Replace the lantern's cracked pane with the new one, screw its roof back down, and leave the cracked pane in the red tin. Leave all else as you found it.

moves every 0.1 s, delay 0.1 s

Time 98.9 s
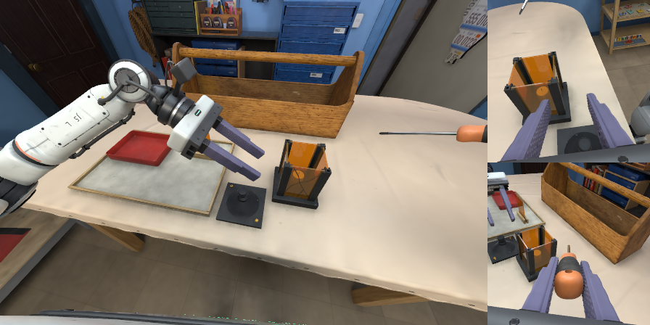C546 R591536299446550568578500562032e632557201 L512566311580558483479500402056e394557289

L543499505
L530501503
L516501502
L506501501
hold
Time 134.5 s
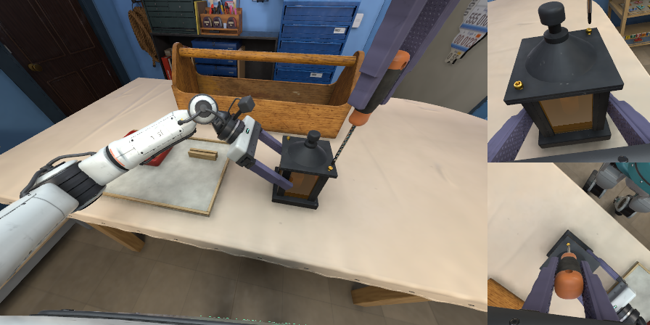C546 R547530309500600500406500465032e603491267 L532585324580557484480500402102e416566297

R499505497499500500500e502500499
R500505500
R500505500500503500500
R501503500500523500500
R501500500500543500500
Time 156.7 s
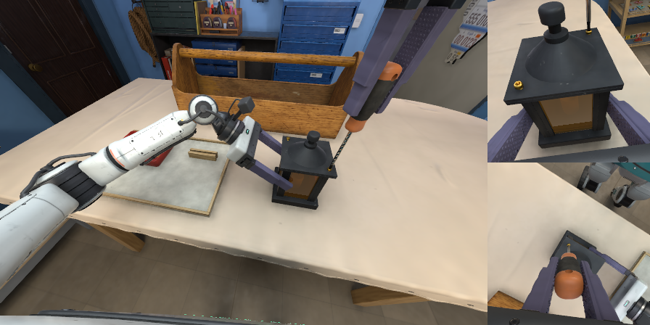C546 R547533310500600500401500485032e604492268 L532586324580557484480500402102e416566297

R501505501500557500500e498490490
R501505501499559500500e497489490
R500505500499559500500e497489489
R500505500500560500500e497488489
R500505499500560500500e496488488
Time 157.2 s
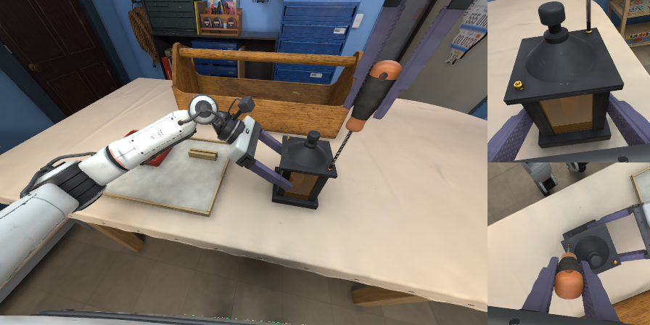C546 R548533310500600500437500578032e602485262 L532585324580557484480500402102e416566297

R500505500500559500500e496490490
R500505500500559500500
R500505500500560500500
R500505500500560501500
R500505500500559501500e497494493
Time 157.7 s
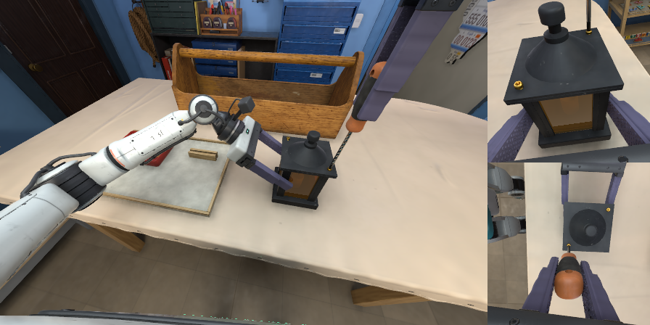C546 R548533309500600500550500586032e598478256 L532585324580557484480500402102e416566297

R499505500500559500500e499499498
R499505501500560500500e502502501
R499505501500560500500e501501500
R500505501500559501500e501501500
R500505501500559500500e502501500
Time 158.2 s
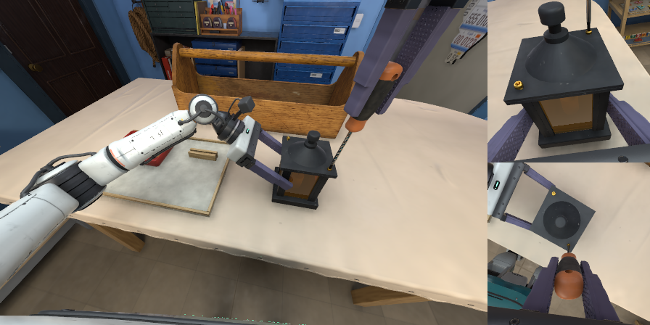C546 R547533309500600500600500495032e598478255 L532585324580557484480500402102e416566297

R500505501500560500500e501500500
R499505501500560500500e501501500
R499505501501559500500e502502501
R500505501500559500500e502502501
R500505502500556500500e500499499
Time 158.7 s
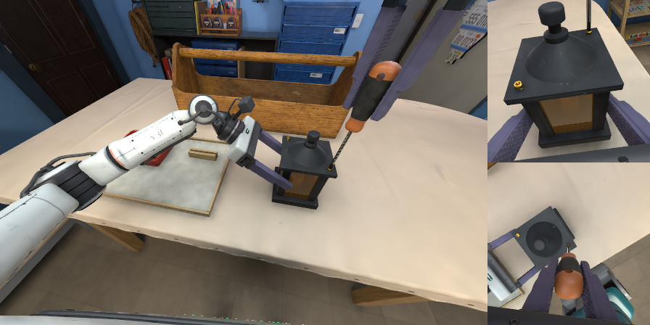C546 R547533309500600500542500409032e598478255 L532585324580557484480500402102e416566297

R500504501500536500500
hold
hold
R500504501500501500500
hold
R501500501
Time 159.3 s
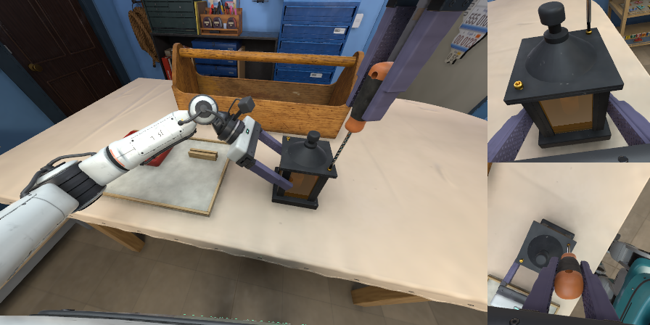C546 R547533309500600500512500401032e597477255 L532585324580557484480500402102e416566297

R501496501500497500500
R501495500500476500500
R500497499500454500500
R500500499500444500500
R500500499500443500500e508513510
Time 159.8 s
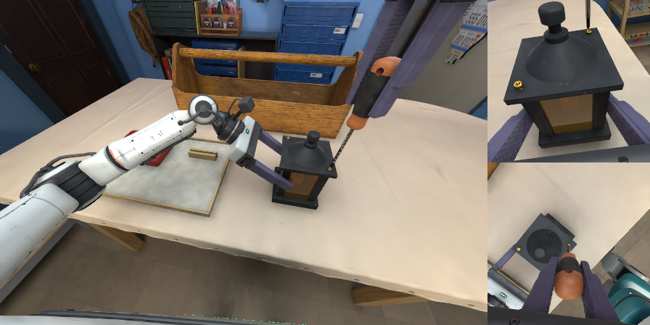C546 R547532309500600500545500411032e599479257 L532585324580557484480500402102e416566297

R501500500500442501500
R501500500500442501500
R501500500500442500500e505511510
R500500500500442500500
R500500500500442500500
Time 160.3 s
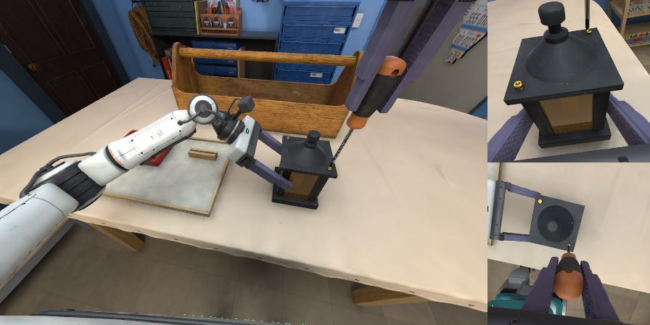C546 R547532309500600500600500499032e602487263 L532585324580557484480500402102e416566297

R501501500500442500500e502505504
R501501500500442500500e500501500
R500499500500442500500e499499499
R500500501500442500500e499498498
R500500501500442500500e500500500
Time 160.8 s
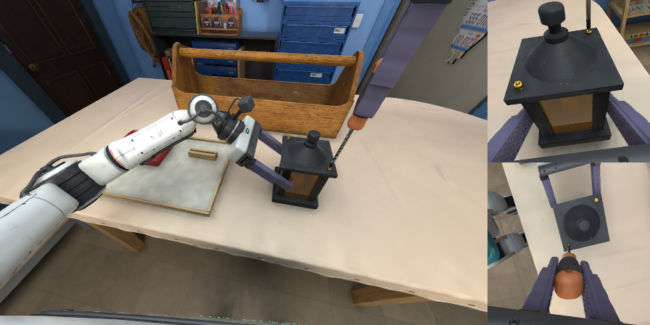C546 R548532309500600500547500588032e603489266 L532585324580557484480500402102e416566297

R500500500500442500500e500500500
R500500500500442500500e500500501
R499500500500442500500e500500501
R499500501500442500500e499499500
R499500501500442500500e499501501
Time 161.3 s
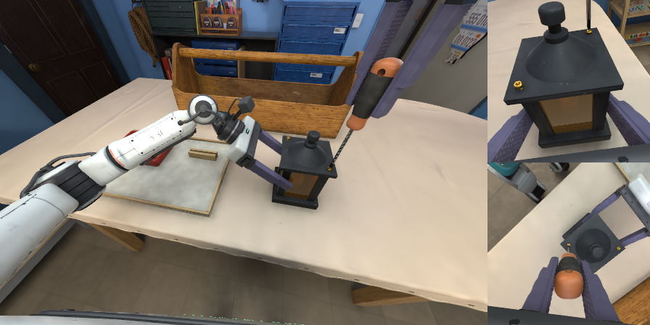C546 R547532309500600500443500582032e603489266 L532585324580557484480500402102e416566297

R500499500500442500500e499500500
R500500500500442500500e500500501
R499500500500446500500e500499500
R500504500500466500500
R500507499500492500500
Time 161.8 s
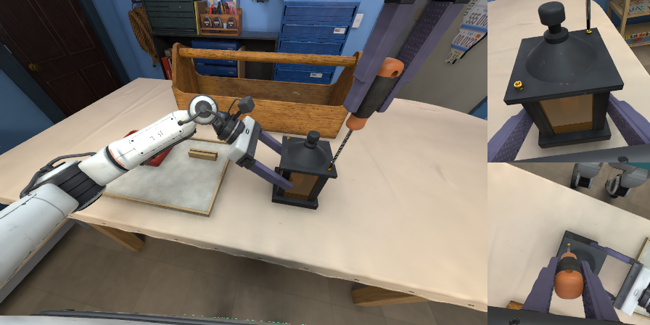C546 R547532310500600500401500489032e603490266 L532585324580557484480500402102e416566297

R500506500500522500500e500495494
R500504500500546500500e498490490
R501504500500557500500e497489490
R501504500499559500500e496489489
R501504500499559500500e496488489
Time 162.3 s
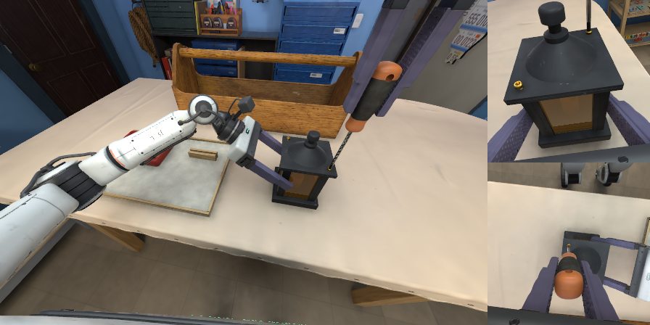C546 R547533310500600500410500544032e602485261 L532585324580557484480500402102e416566297

R500505500500559500500e495488489
R500504500500560500500e496491491
R500504500500560500500e496492491
R500504500500559500500e494490489
R500504500500559500500e497494493
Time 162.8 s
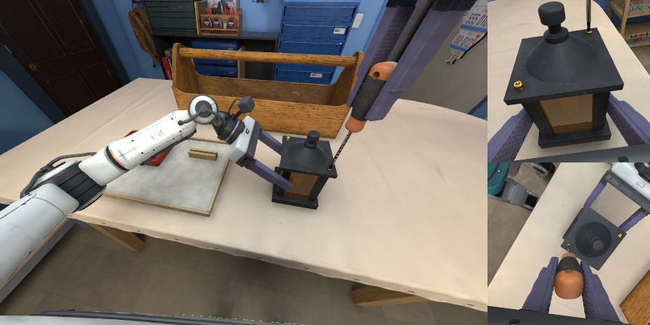C546 R548533309501600500498500600032e598479256 L532585324580557484480500402102e416566297

R500505500500559500500e500498497
R500505500500560500500e501499498
R499505500501560500500e501500499
R499504500501559500500e502501500
R500505501500559501500e502502501
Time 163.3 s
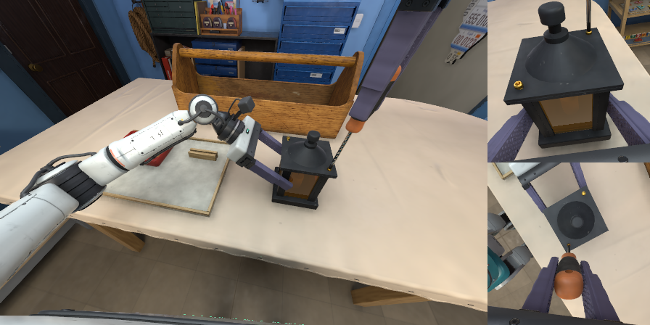C546 R547533309501600500582500557032e598478255 L532585324580557484480500402102e416566297

R500505501500560501500e501501499
R499505501500560500500e501501500
R499504501500559500500e501501501
R500505501500559500500e501500499
R500505501501560500500e502501500
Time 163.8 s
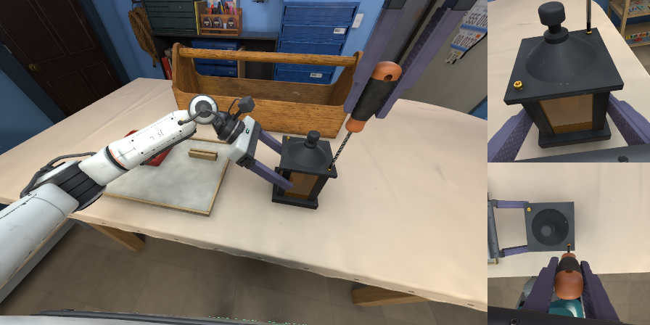C546 R547533309500600499588500453032e598478255 L532585324580557484480500402102e416566297

R500505501500560500500e501501500
R500504502500555500500e500501502
R500500501500535500500e500500501
R500496501500510500500
R500495500500479500500
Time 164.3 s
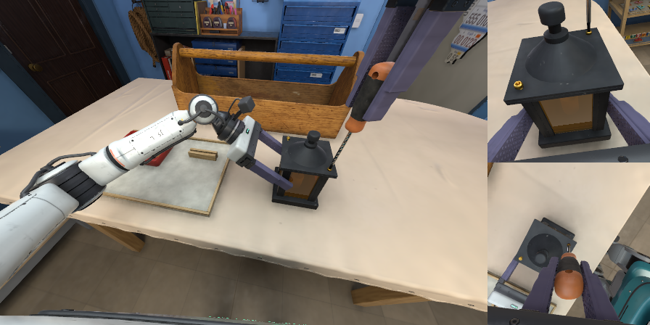C546 R547533309500600500514500401032e598478255 L532585324580557484480500402102e416566297

R500497499500454500500
R501500500500444500500e507510508
R501500500500442500500
R500500499500442500500
R501500500500442500500e507512510
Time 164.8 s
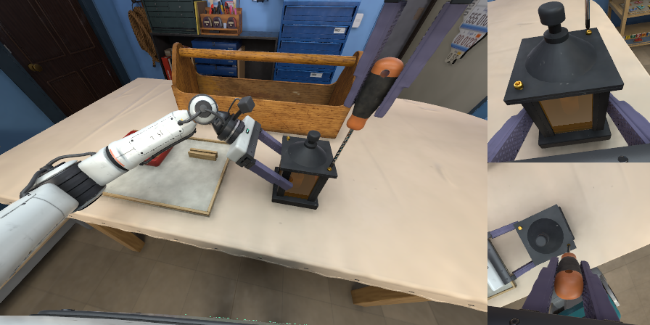C546 R547532309500600500579500438032e600482259 L532585324580557484480500402102e416566297

R501500500500442500500
R500500499500442501500
R500500500500442500500e504512509
R501500501500442500500e501506504
R500500500500442500500e501503503
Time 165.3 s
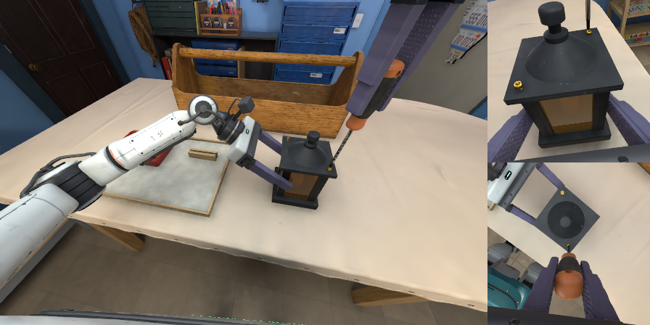C546 R547532309500600500591500542032e603489265 L532585324580557484480500402102e416566297

R500500500500442500500e501503502
R500500500500442500500e500499499
R500500501500442500500e500499499
R500500501500442500500e500500500
R500500500500442500500e499500500
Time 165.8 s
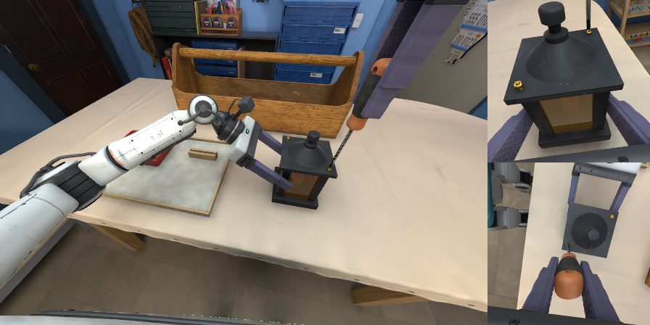C546 R547532309500600500505500600032e603490266 L532585324580557484480500402102e416566297

R500500500500442500500e500501501
R500500501500442500500e499499500
R500500500500442500500e499500501
R499499500500442500500e499500501
R499500500500442500500e499499501
